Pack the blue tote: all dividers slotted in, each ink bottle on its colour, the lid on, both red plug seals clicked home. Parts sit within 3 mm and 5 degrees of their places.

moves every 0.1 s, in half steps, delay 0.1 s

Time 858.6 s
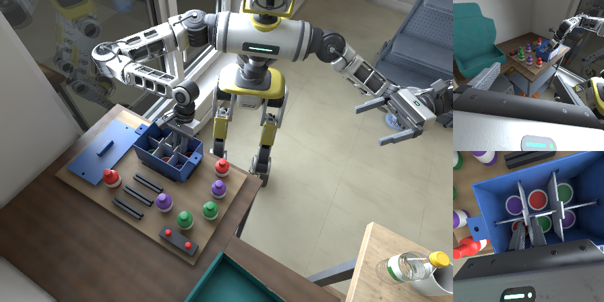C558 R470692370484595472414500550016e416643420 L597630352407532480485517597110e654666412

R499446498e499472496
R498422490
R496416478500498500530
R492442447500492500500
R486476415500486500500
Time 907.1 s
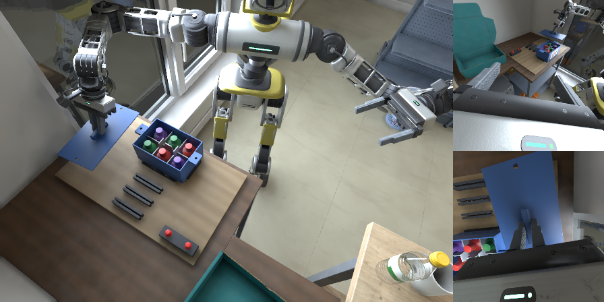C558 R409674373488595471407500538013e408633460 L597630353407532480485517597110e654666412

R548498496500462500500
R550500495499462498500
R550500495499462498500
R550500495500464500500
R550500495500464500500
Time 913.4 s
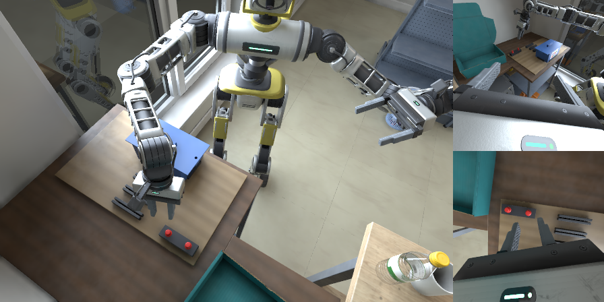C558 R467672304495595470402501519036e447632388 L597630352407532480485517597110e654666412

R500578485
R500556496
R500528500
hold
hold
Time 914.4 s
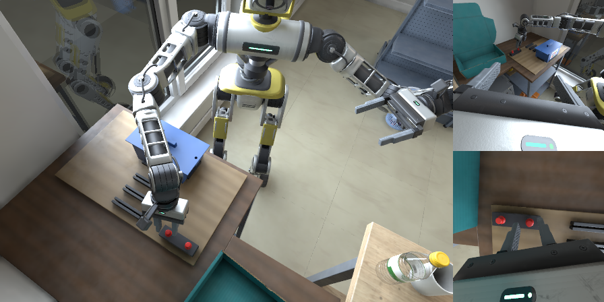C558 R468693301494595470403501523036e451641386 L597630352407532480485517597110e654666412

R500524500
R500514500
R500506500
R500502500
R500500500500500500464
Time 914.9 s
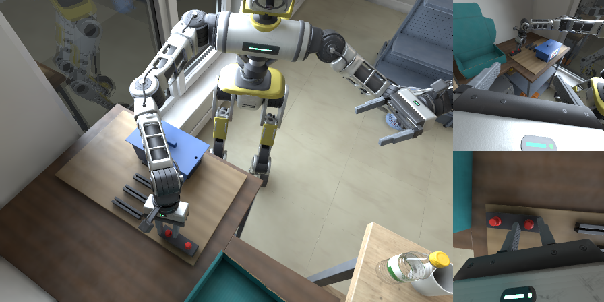C558 R468698301494595469403501523036e451644387 L597630353407532480485517597110e654666412

hold
R500502500
hold
hold
hold
R500478500
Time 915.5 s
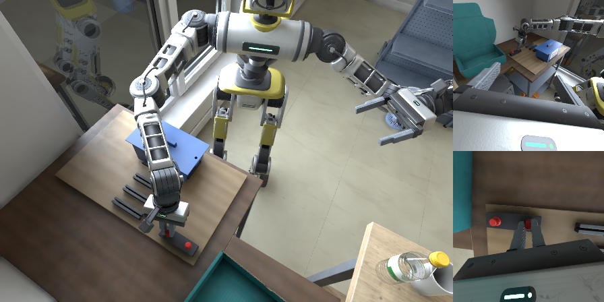C558 R468698301494595469403501523013e451644387 L597630353407532480485517597110e654666412

R498450501
R498422507
R495410519
R486412540500502500500
R476426565
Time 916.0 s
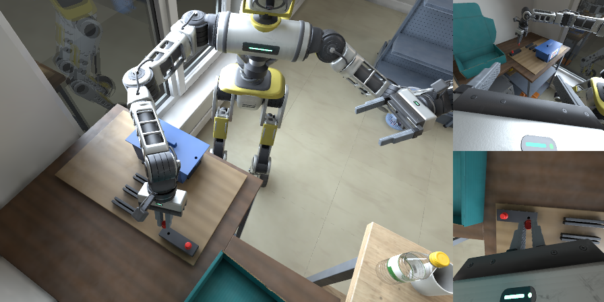C558 R467681304494595469403501523013e447637388 L598630352407532480485517597110e654666412

R469452585502506499500
R465474596503512501500e424486563
R463490601503512501500
R462498605502508499500
R462502605502508499500
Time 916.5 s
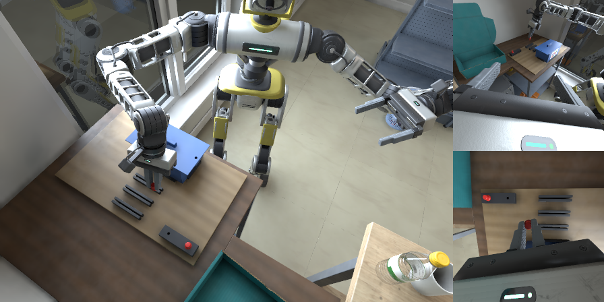C558 R458671328491595470405500530013e427632403 L598630352407532480485517597110e654666412

R461504603502508499500
R463504603502508499500
R462502605502508499500
R462502605502508499500
R463502603503508501500
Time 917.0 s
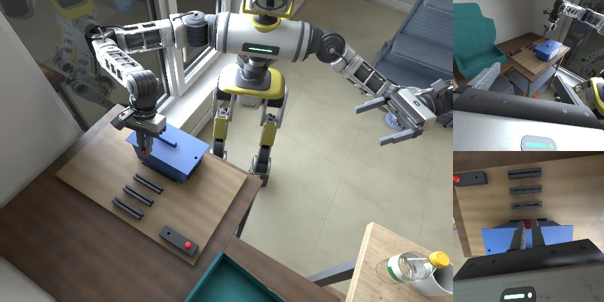C558 R447671357488595470407500537013e412633427 L597630352407532480485517597110e654666412

R463502603503510501500
R464504600502510499500
R472506580
R482506552
R491506525
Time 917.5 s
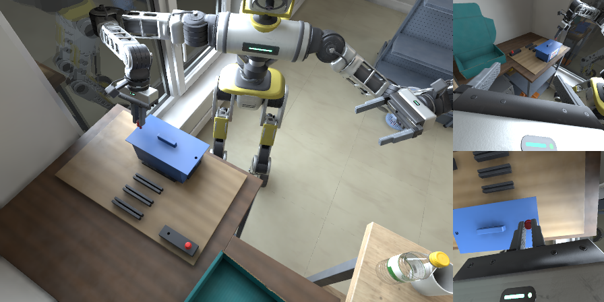C558 R439671382486595472410500543013e407634455 L597630353407532480485517597110e654666412

hold
hold
hold
R499510496
R497520497498500501500
R497522497
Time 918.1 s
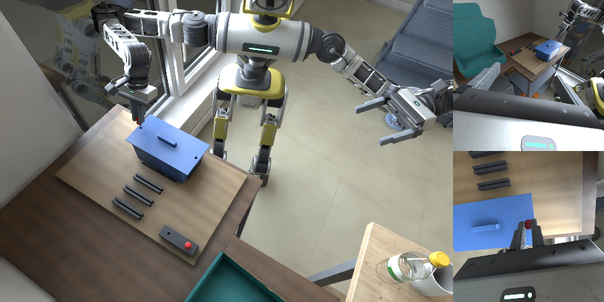C558 R438673383487595472410500543013e408634459 L597630353407532480485517597110e654666412

R499518498
R502518499
R500520500
R500516500
R500512500
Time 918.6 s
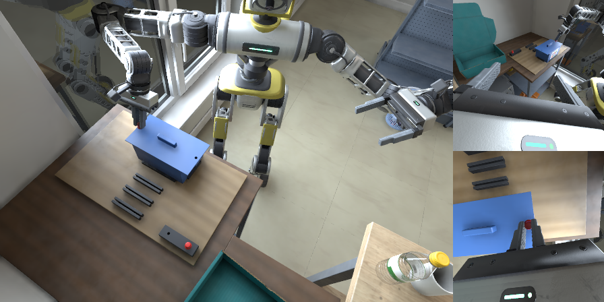C558 R437679383486595471410500543013e408634460 L597630352407532480485517597110e654666412

hold
hold
hold
R500514500
R500522500
R500532500
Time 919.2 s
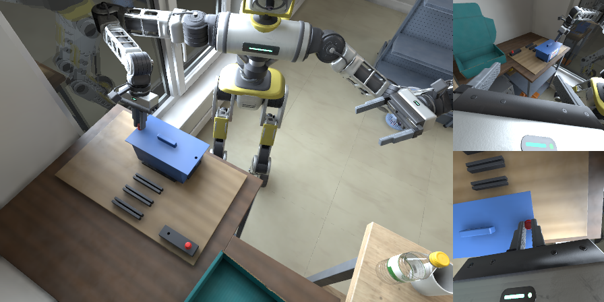C558 R437680383486594470410500543013e408634461 L598630353407532480485517597110e654666412

R501538502
R503538501
hold
hold
R503516501
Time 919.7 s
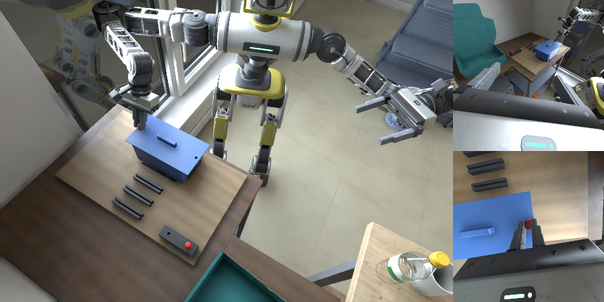C558 R437680383484594468410500544013e408634461 L598630353407532480485517597110e654666412

R503500501507498495513
R503496501
R500492500502500499500
hold
R499494498
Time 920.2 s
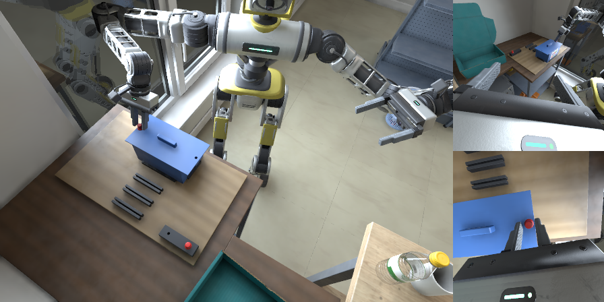C558 R437679383486595471410500543026e408634460 L598630353407532480485517597110e654666412

R501470497
R505448491500500500510
R522460457500494500500
R539482420498488501500e505496403
R547496402498486501500e510494390 Le499498503
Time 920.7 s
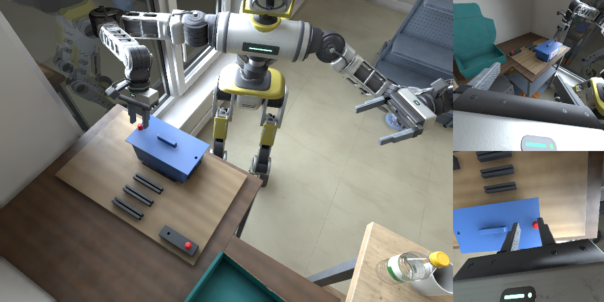C558 R441671377487595471408500540036e407634454 L597630353407532480485517597110e654666412

R549500401496486501500e520498393
R550502403496486500500e529500398
R549500401496486500500
R549500401496486501500
R549502401496486501500
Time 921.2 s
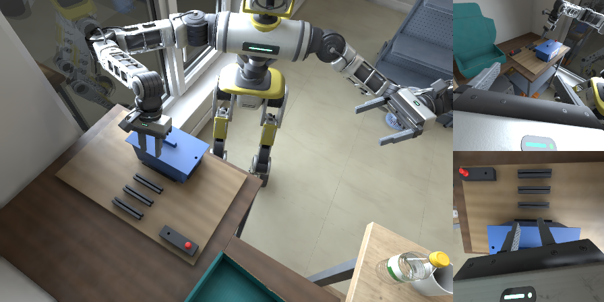C558 R454671349491594467404500528036e413633425 L597630353407532480485517597110e654666412

R549502401497486499500
R549502401497486499500
R551500400496486500500
R549500401496486500500
R549500401496486500500
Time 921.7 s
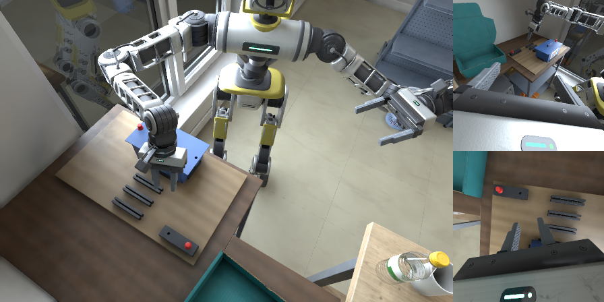C558 R468671322496593464401501514036e428633402 L597630352407532480485517597110e654666412

R547502402494486502500
R548506404494486502500
R546514409496484500500
R534544428496488500500
R520576453
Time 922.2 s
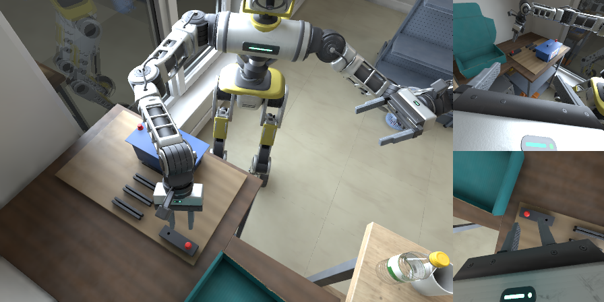C558 R481673296501592462400501501036e453633385 L598630352407532480485517597110e654666412

R508578476
R501558491
R499530498
hold
hold
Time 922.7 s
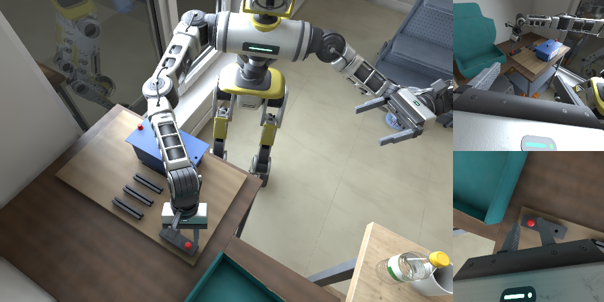C558 R483688292501592461400501500036e461639382 L597630353407532480485517597110e654666412

R497520499
R496538500500502500500
R498542501
R500534500498500501500
R500526500
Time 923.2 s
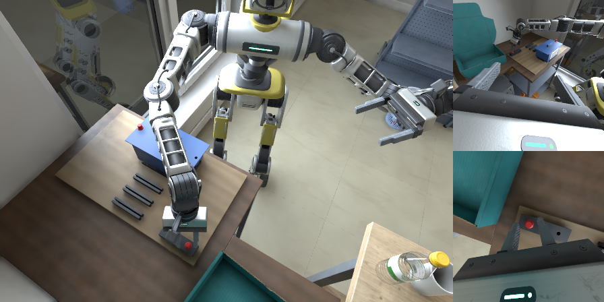C558 R483695292500592460400501501036e462642382 L597630352407532480485517597110e654666412

R497516499
R500508500
hold
hold
R500500500500500500464
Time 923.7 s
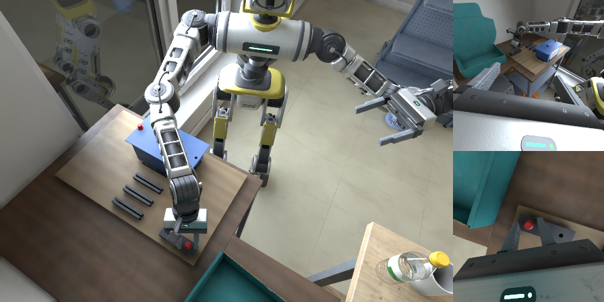C558 R483699292500592460400500500036e462645383 L597630353407532480485517597110e654666412

hold
hold
hold
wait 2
R498478501
R498450501
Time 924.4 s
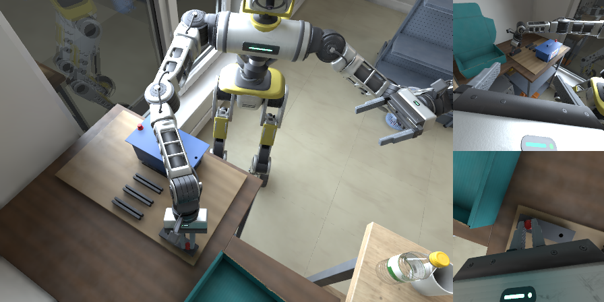C558 R483698292500592460400500500013e462645383 L597630353407532480485517597110e654666412

R500422506
R503410518
R502412544
R502426570
R501452590
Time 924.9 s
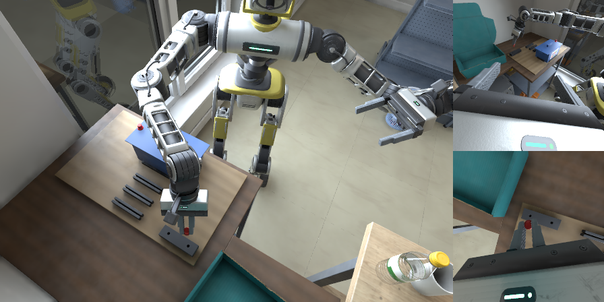C558 R483677299500591459400500500013e454636385 L598630352407532480485517597110e654666412

R504474602502498499500
R506490607
R505498610e436498549
R505504610502498499500e444494548
R505504610e450496548
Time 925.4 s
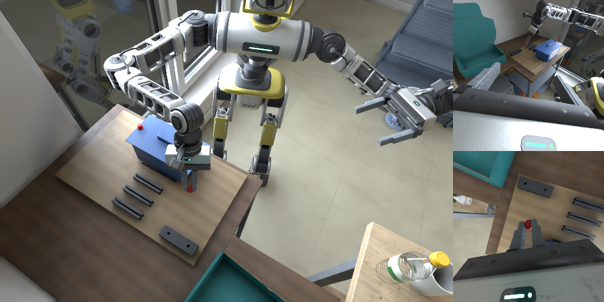C558 R484671327500591459400500499013e434633397 L597630352407532480485517597110e654666412

R505504610e458500545
R505502605502498499500
R505506582
R504508554
R502506527
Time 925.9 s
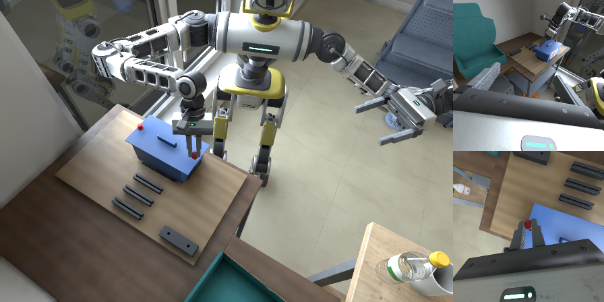C558 R485672353501591459400500498013e422633409 L597630353407532480485517597110e654666412

hold
R501502502
hold
R502502499
R502510499
R503518501503498501500
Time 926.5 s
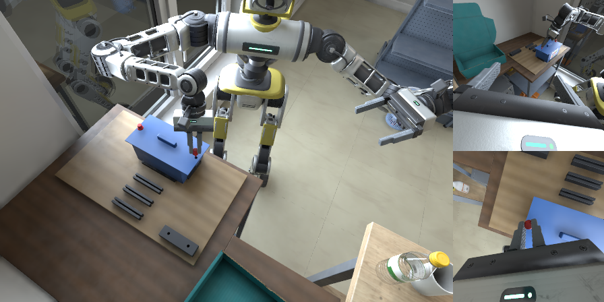C558 R486673355501592460400501498013e422634410 L597630353407532480485517597110e654666412

R503520501
R500520500
R500520500
R500520500
R500516500
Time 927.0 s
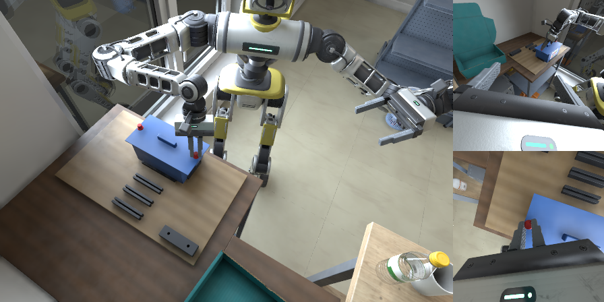C558 R486678355501592461400500497013e422636410 L597630353407532480485517597110e654666412

R500512500
hold
hold
R500506500500500500500
hold
hold
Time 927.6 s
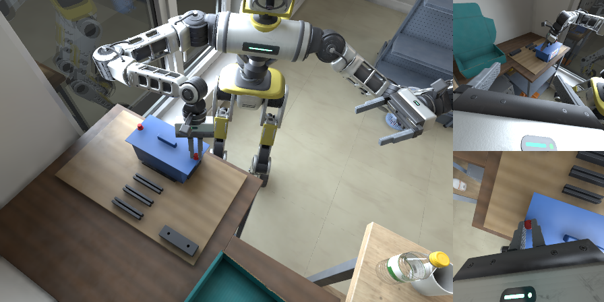C558 R486680355501592460400500497013e421637410 L597630353407532480485517597110e654666412

R500514500
R500522500
R500532500
R502538499
hold
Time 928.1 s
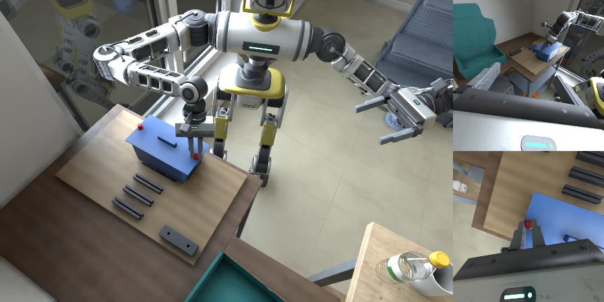C558 R486680356501591458400500497013e421637411 L598630353407532480485517597110e654666412

R500540500
hold
hold
R500520500
R500504500508500499513
R502500499
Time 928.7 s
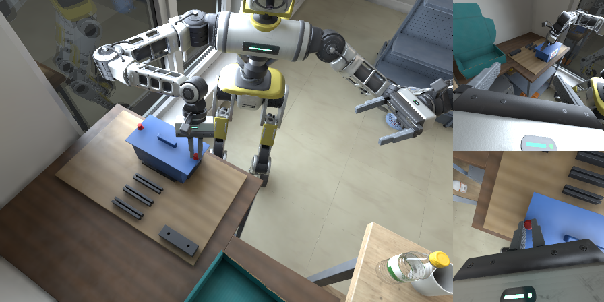C558 R486680356501591459400500497013e421637411 L597630353407532480485517597110e654666412

hold
hold
R500494500
R499472498
R498446501500500500534
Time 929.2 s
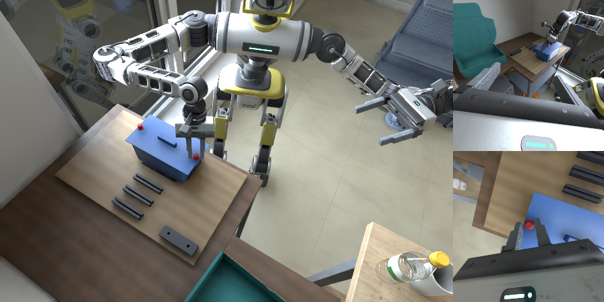C558 R486679355501592461400500497026e422637410 L597630352407532480485517597110e654666412

R495424515
R488414530e493458514
R481418549e480458532
R474432560
R478452552
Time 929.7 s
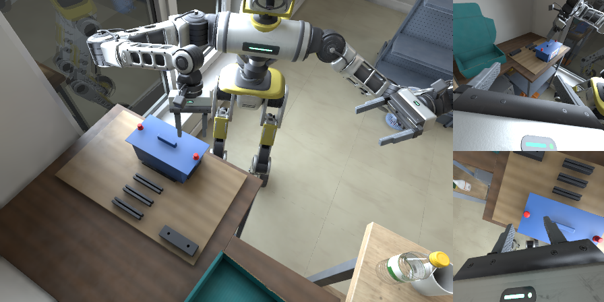C558 R483658364501592460400500497060e420628413 L597630353407532480485517597110e654666412

R486468536
R494484517
hold
hold
R500502500
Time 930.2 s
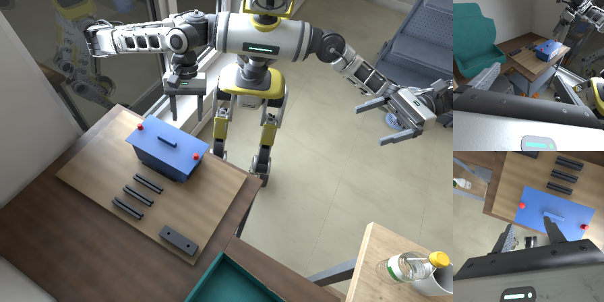C558 R480652370501592461400500497060e417625419 L597630353407532480485517597110e654666412

hold
hold
hold
hold
hold
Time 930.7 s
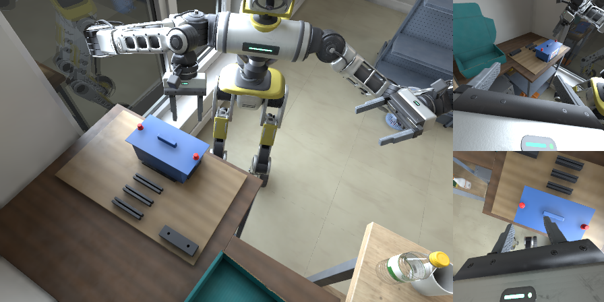C558 R480652370501592461400500497060e417625419 L597630353407532480485517597110e654666412

done
